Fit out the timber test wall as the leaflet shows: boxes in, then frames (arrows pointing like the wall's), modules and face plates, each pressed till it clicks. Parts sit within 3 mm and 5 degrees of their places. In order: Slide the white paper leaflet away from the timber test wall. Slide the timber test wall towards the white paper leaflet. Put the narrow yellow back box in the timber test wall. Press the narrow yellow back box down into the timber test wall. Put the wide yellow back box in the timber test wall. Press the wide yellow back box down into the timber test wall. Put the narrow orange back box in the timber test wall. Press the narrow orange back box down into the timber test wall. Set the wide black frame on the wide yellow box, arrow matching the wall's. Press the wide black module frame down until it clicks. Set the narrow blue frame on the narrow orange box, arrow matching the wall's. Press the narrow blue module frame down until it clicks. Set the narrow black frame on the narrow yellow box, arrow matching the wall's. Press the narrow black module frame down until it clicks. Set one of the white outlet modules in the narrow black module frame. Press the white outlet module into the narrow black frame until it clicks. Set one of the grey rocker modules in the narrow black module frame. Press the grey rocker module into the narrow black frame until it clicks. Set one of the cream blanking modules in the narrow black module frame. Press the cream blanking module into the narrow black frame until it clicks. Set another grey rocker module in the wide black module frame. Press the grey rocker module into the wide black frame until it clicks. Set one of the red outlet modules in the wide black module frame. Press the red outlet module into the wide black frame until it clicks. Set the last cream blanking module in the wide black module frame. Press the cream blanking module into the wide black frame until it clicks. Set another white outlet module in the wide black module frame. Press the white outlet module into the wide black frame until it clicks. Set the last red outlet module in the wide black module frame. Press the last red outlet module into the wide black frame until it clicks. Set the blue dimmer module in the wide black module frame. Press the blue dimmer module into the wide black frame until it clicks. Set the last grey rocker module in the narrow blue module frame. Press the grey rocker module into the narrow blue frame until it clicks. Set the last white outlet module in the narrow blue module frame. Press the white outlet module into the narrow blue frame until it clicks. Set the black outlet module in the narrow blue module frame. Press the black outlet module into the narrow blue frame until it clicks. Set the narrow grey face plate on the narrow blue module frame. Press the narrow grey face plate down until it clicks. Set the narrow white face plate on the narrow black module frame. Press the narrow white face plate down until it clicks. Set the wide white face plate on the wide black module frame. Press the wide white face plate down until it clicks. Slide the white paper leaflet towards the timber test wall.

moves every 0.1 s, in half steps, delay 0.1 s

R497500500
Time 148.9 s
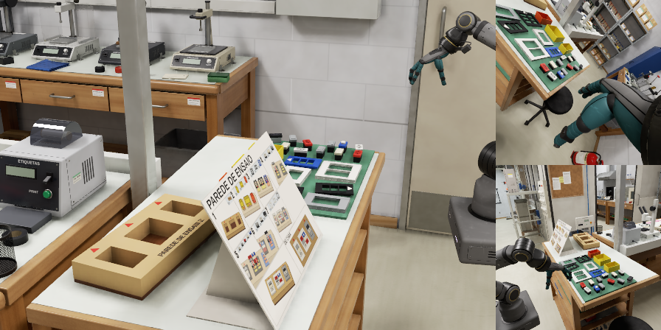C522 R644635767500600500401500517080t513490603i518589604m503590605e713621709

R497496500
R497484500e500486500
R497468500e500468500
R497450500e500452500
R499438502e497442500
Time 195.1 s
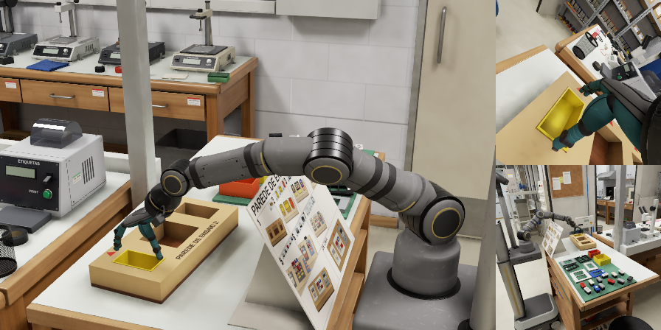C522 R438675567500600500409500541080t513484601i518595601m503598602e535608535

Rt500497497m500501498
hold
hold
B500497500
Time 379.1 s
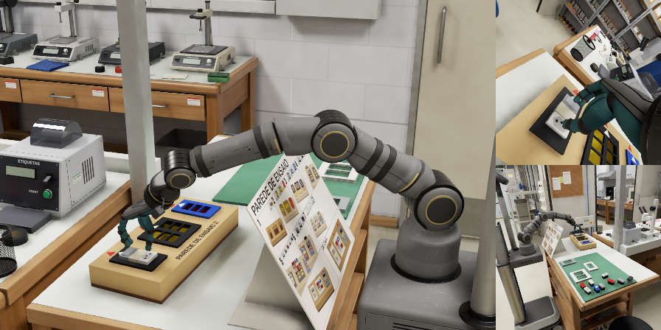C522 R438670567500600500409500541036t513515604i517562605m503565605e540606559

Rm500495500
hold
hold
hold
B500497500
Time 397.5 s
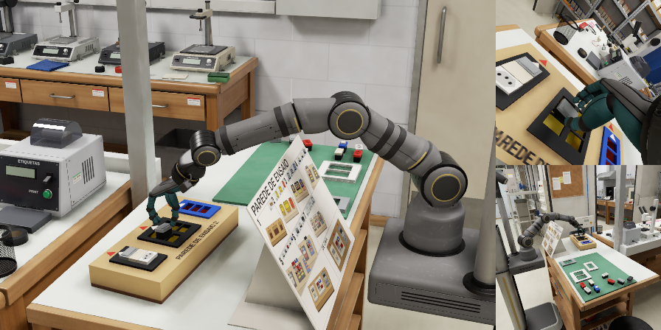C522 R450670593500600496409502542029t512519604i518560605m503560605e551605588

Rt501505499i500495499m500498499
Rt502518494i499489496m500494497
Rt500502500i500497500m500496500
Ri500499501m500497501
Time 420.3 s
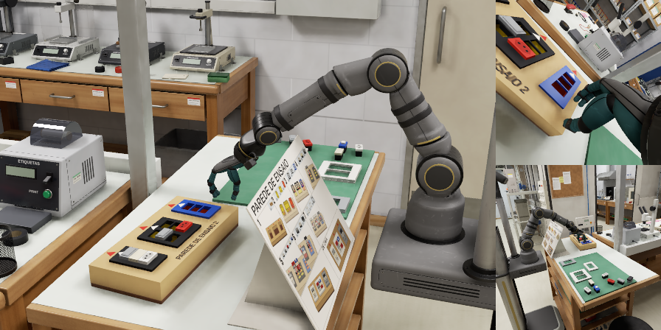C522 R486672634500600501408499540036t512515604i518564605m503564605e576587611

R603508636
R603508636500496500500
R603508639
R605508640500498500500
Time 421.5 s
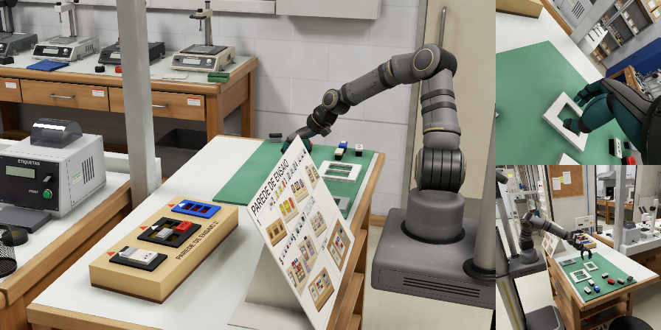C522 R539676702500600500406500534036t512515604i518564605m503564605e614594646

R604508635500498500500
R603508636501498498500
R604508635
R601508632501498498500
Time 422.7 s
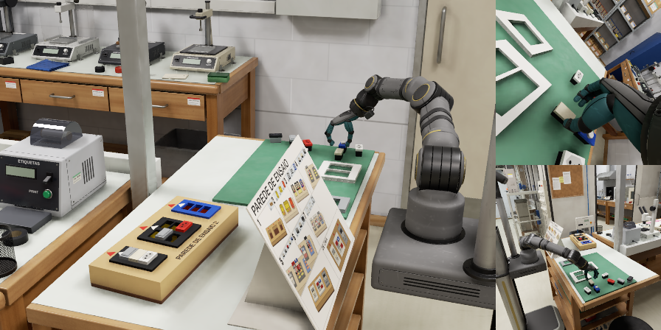C522 R572679745500600500405500532036t512515604i518564605m503564605e618622664

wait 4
R497500497
hold
hold
R497498497
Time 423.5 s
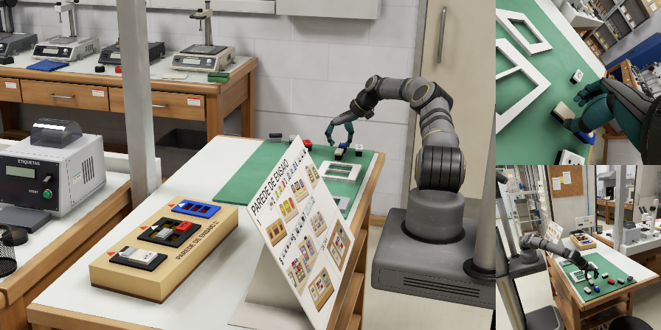C522 R572679745500600501405500532036t512515604i518564605m503564605e618622664

hold
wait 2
R499508502
R500516500499498502500
R500526500
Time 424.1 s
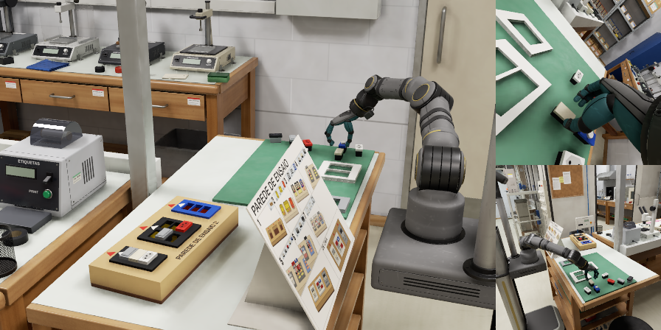C522 R572680745500600501405500532036t512515604i518564605m503564605e618622664

R498530499
R498526499500500500500
R498522499t500503500i500498500m500498500
R500514500t500509500i500492500m500492500
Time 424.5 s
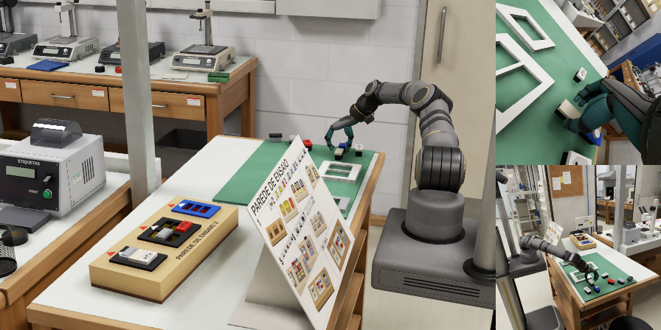C522 R572684745499600500405499532036t512515604i518564605m503564605e618624665

R500508500t500503500i500496500m500497500
Rt501505499i500497500
R497502500t500501500i500499500m500499500
Rt500503500i500496500m500496500
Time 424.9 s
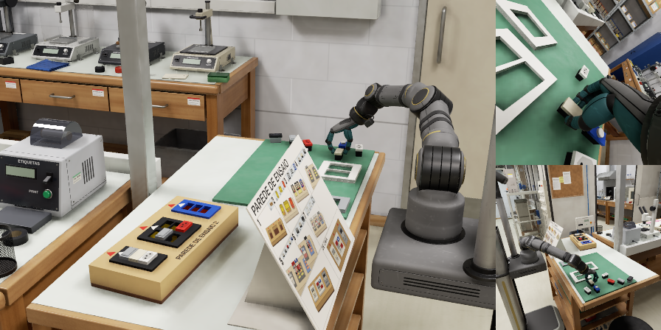C522 R572686745499600500405500532026t513521604i518559605m503559605e619625665

hold
Rt500504500i500496500m500496500
Rt500502500i500499500m500501500
Rt501506498i500497499m500500499
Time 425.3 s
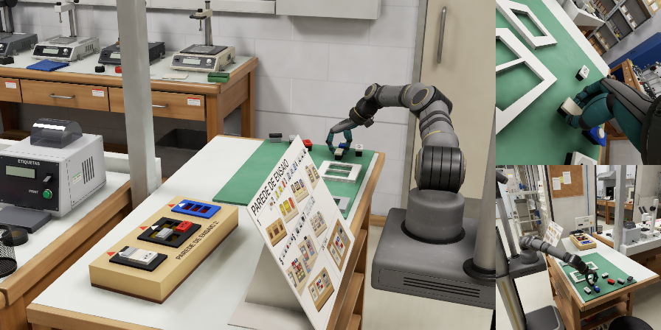C522 R572686745500600500405500532021t513522605i518556605m503556605e618625665

R500498500t501510497i500495498m500498499
R498492499
R498484499i499494498m500496499
R498478499
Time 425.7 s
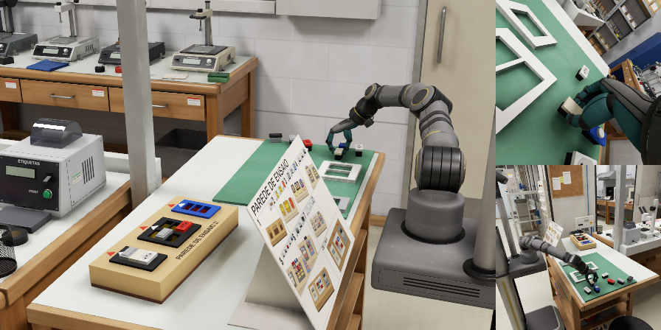C522 R572686745500600500405500532019t513524604i518556605m503557605e618625665

R498476499
R500480500t500509498
hold
hold
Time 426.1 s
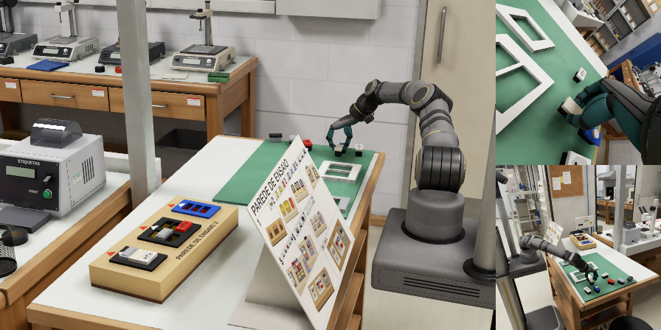C522 R572682745500600500405500532019t513524604i517556605m503556605e618623665

hold
R498500499
hold
R490496490
R477488474
R455482448
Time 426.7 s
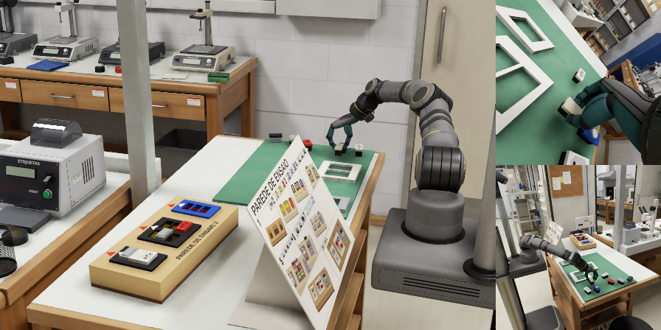C522 R572682745500600500405500532019t513524604i517556605m503556605e618623665

R432478416
R411478391500502500500e511414455
R398480372
R393484366498502499500
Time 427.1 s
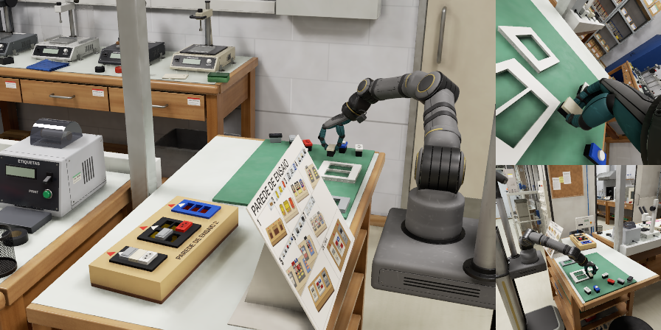C522 R563679734500600500405499532019t513524604i517556605m503556605e620612659

R390486363498502499500
R390486363
R390486363500502500500
R390486363500502500500
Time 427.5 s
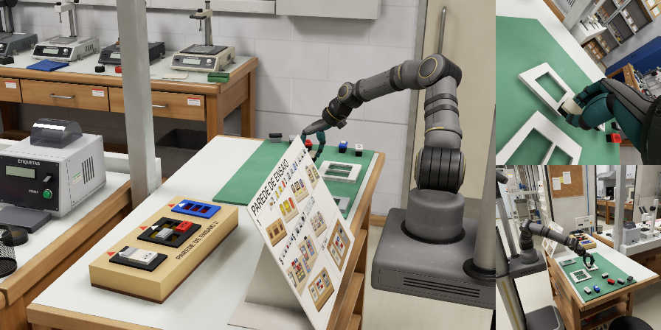C522 R545676713500600501406500534019t513524604i517556605m503556605e616599651

R390488363500504500500
R388488365
R388486365
R388486365497502500500
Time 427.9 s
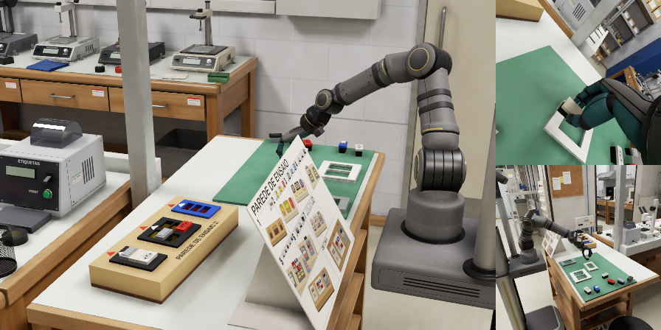C522 R527674691500600501406500535019t513524604i517556605m503556605e606590641

R390484363
R390486363499504502500
R391484365
R388484365500504500500
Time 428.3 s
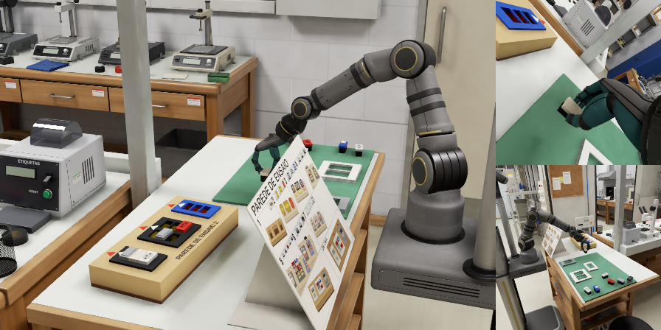C522 R509672669501600500407501537019t513524604i517556605m503556605e594585630

R388484365
R388486362500502500500
R388486362500502500500
R388486362e428528452
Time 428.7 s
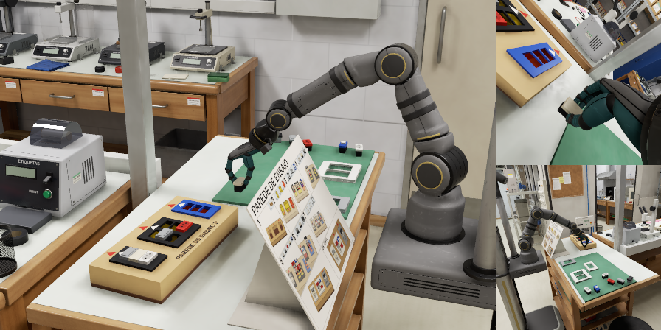C522 R489670645501600500408501538019t513524604i517556605m503556605e579586618

R390486363500502500500e426536455
R391488365e424546454
R391488365502504501500e420556450
R398492372
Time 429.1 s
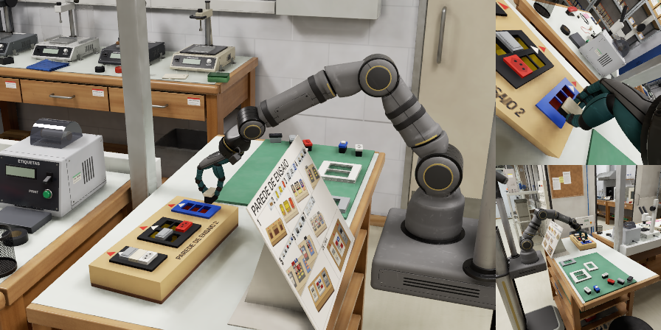C522 R471668623502600500408502539019t513524604i517556605m503556605e567593611

R409496387
R432506416
R456518446499500502500
R477524474
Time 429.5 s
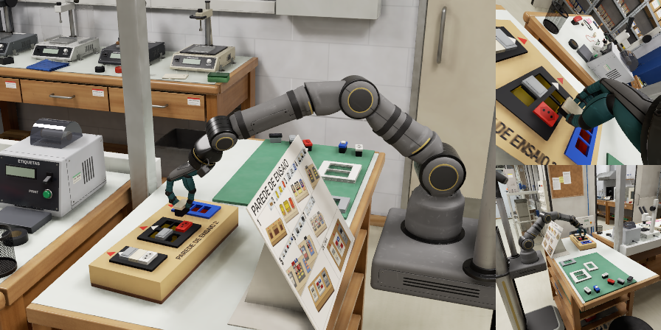C522 R457667607502600501409501541019t513524604i517556605m503556605e558602605

R490522490
R497514497
R500508500
hold
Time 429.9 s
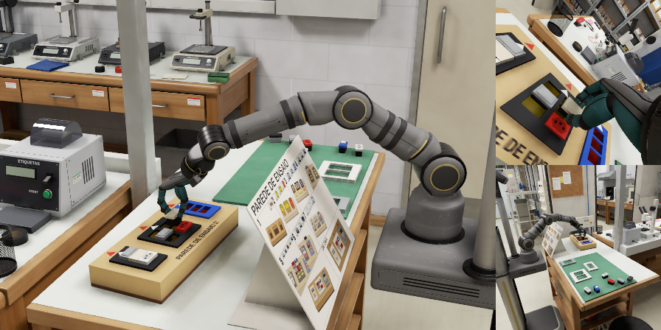C522 R454671603501600500409501541019t513524604i517556605m503556605e555606603

hold
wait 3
R502498504
R503498505
hold
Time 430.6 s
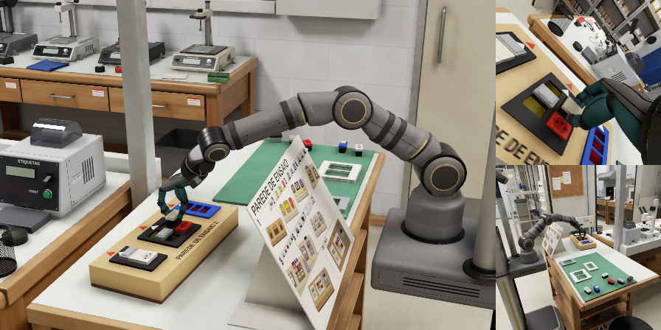C522 R454671603501600500409501541019t513524604i517556605m503556605e555605603

hold
hold
hold
R502502501503502500500
R500504500
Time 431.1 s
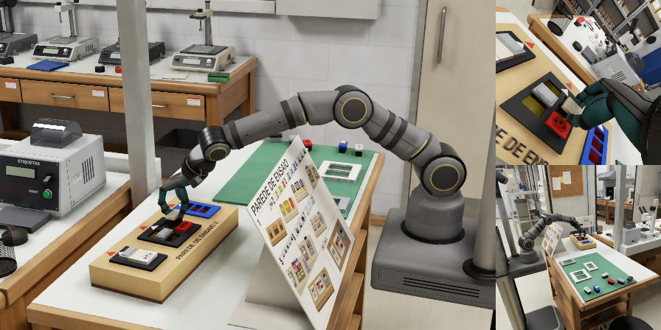C522 R455671604501600500409501541019t513524604i517556605m503556605e555605603

R501506498503502500500
R500506500
R502508501
R500508503
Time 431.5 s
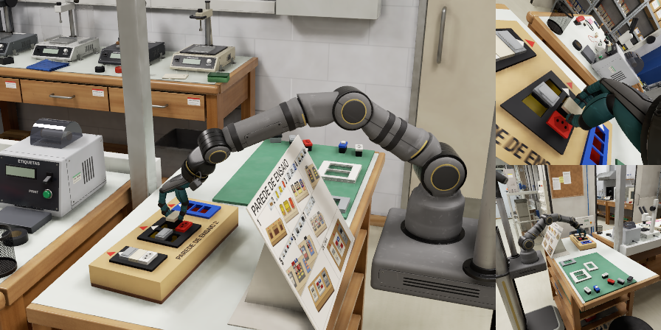C522 R455672603501600502409500542019t513524604i517556605m503556605e555606602

R502508501
R502506501
R502506501
R502506501
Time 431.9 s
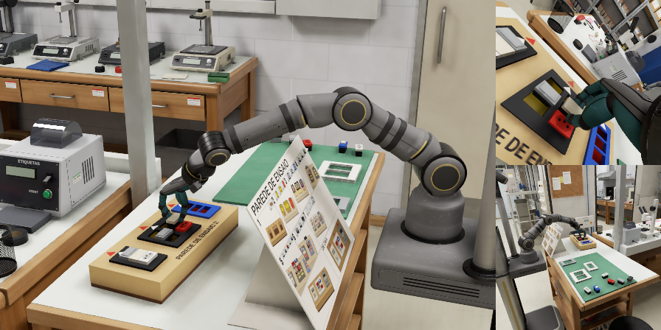C522 R455674603501600502409500542019t513524604i517556605m503556605e555606602

Rt499509497i501494499
hold
hold
Rt500506498i500496499m500497499
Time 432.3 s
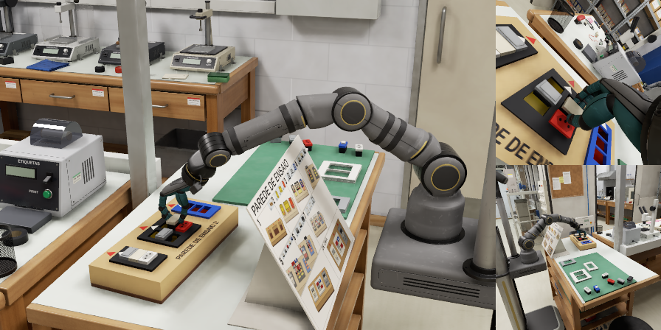C522 R455674603501600502409500542019t512525604i518556605m503556605e555606602

R502498501t500502500i500499500m500499500
Rt500499500i499500500m500501500
Rt500499500i500501500m500501500
Rt500498500i500502500m500502500
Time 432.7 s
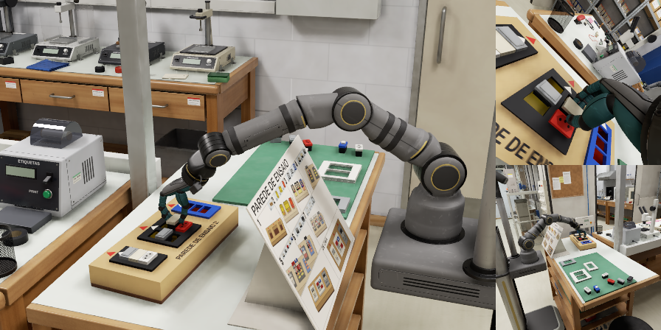C522 R455674603501600502409500542021t512523604i518557605m503557605e555606602

Rt500498500i500503500m500502500
Rt500498500m500502500
Rt500497500i500501500
Rt501497500i500501500
hold
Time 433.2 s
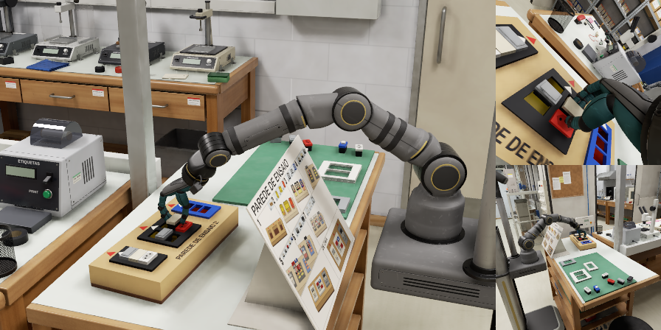C522 R455674603501600502409500542027t512520604i518560605m503560605e555606602

R499492502t501498501
R500482503m500501500
R500474503
R500474503
R502482501t500506500i500495500m500494500
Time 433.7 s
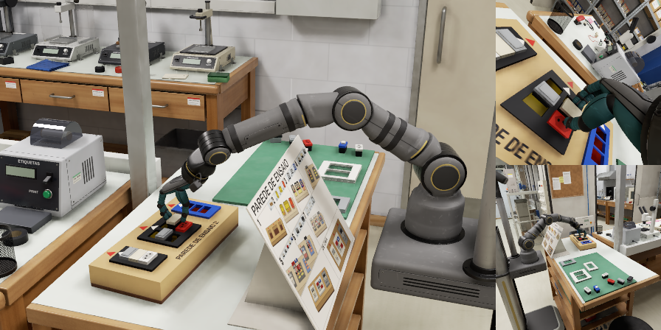C522 R455672603501600502409500542030t513518605i518560605m503561605e555606602

R500488500t500512500i500489500m500489500
Rt500512500i500488500m500488500
Rt500507498i499496499m500498499
R500498503t502520492i499487495m501494497
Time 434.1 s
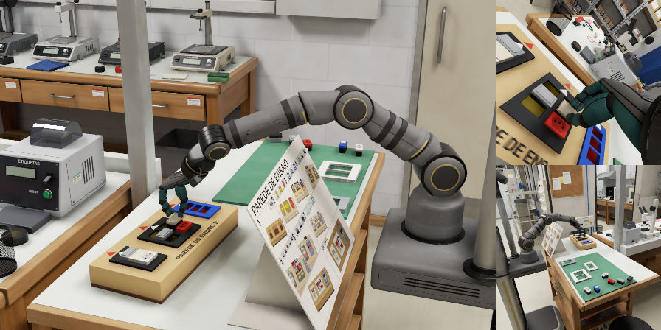C522 R455670603501600501409500542009t513528605i518550606m503550605e555605602

Rt500502499i500498499m500499500
Rt502514495i499490497m500494499
Rt502516493i499488495m500494498
Rt504528483i499480489m501489495
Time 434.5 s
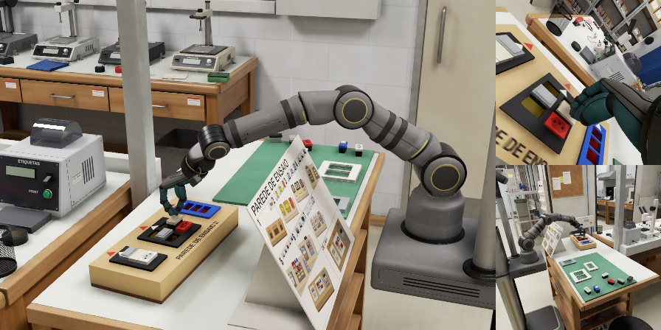C522 R455670603501600502409500542000t513537602i517545604m503548604e555605603

Rt500492503i501503501m500503502
R502504501t501492503i501502501m500503502
R502510501499500502500t500489503i501504502m499504502
R502518501i500502501
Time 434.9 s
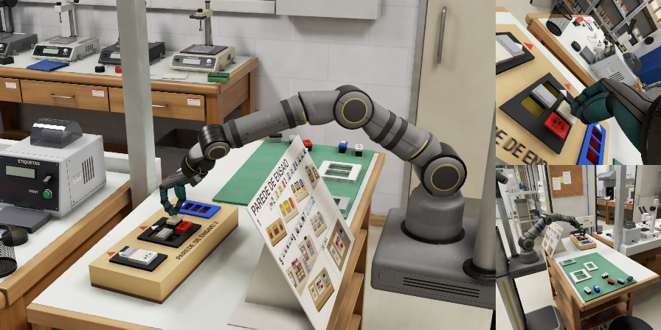C522 R455670603501600502409500542000t512536602i518547604m504546604e555605603

R499522502497500503500m500501501
R502526501t500499501
R502532501497500500500t501500501i500498500
R502532501t501505499i500494498m500498499
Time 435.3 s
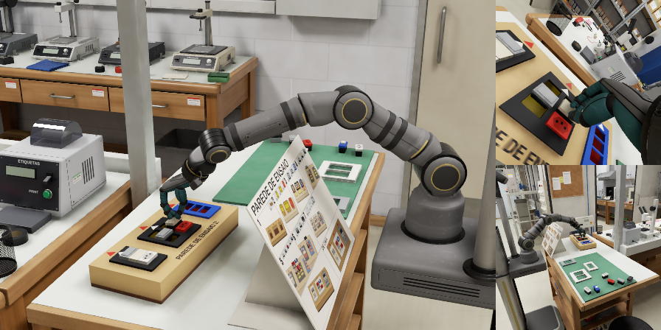C522 R454672603500600501409499542005t512531604i518549605m504548605e555605602

R502534501t502515495i499489496m500495498
R500536500t503518493i499488495m500494498
R499528502t502514495i499492497m500497499
R496526505t503509497i500499500
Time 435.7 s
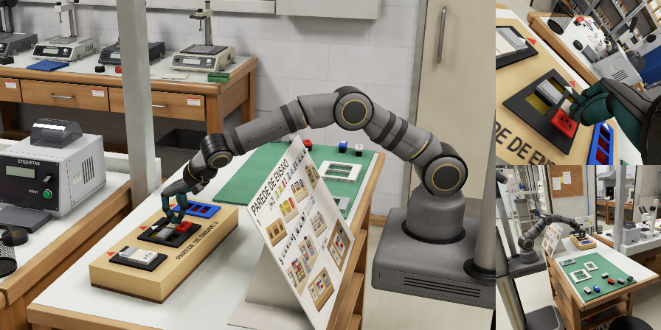C522 R455675603499600500409499542000t511533603i517540603m504543603e555606602

Rt502505499i500501501m500502501
Rt502503499i500502501
Rt502501500i500504502m500503502
R496526505t502500500
Ri500505502m500503502
Rt502500501m500504502
R497518503t502499501i501506502m500505502
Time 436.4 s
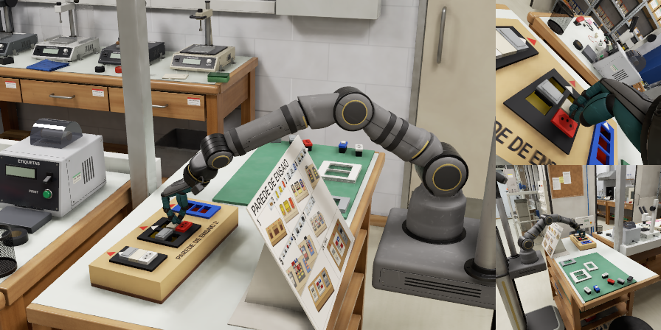C522 R455675603499600500409499542000t511532603i517540603m504543603e554606602

R497508503t502497501i501509502m500507502
R497492503t501490501i501515502m500513502
R497476503t501483501i501521502m500514501
R499466502t501479501i500524501m500520501
R502462501t501486500i500513500m500512500
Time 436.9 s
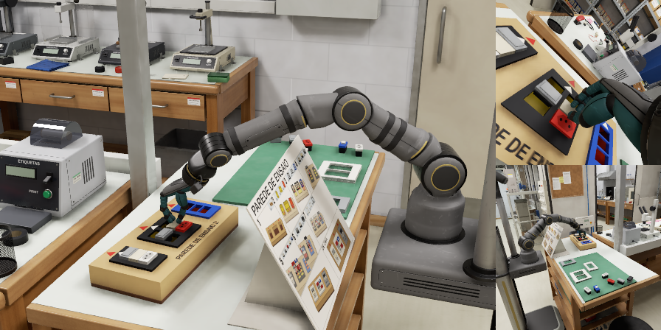C522 R454674603500600500409500542015t512526604i518554605m504554605e555606603

R502476501t500496500i500503500m500505500
Ri500498500
Rt500502500
hold
